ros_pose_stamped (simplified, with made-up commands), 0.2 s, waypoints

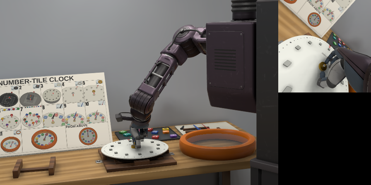R 500 -5 819, 0 0 -100, 85 -53 0, 15, tips 13 19 91, 14 58 91, 6 37 57, -8 33 52, -18 33 47. Base. Camera -662 994 1276, 74 -65 -17, -67 -74 -4
pose: {position: {x: 0.4998, y: -0.0050, z: 0.8186}, orientation: {x: -0.875, y: -0.483, z: 0.002, w: 0.000}}
gripper: {position: 0.0150}
thumb: {thumb_x: 0.0127, thumb_y: 0.0194, thumb_z: 0.0905}
index: {index_x: 0.0142, index_y: 0.0575, index_z: 0.0913}
middle: {middle_x: 0.0057, middle_y: 0.0365, middle_z: 0.0568}
ring: {ring_x: -0.0083, ring_y: 0.0332, ring_z: 0.0517}
little: {little_x: -0.0180, little_y: 0.0329, little_z: 0.0466}
base: {forward: 0.0000, left: 0.0000, turn_left: 0.000}

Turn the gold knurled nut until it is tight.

pose: {position: {x: 0.4996, y: -0.0056, z: 0.8181}, orientation: {x: -0.865, y: -0.502, z: 0.002, w: 0.001}}
gripper: {position: 0.0154}
thumb: {thumb_x: 0.0137, thumb_y: 0.0194, thumb_z: 0.0905}
index: {index_x: 0.0143, index_y: 0.0586, index_z: 0.0913}
middle: {middle_x: 0.0057, middle_y: 0.0365, middle_z: 0.0608}
ring: {ring_x: -0.0083, ring_y: 0.0332, ring_z: 0.0534}
little: {little_x: -0.0172, little_y: 0.0329, little_z: 0.0474}
base: {forward: -0.0001, left: 0.0001, turn_left: 0.000}
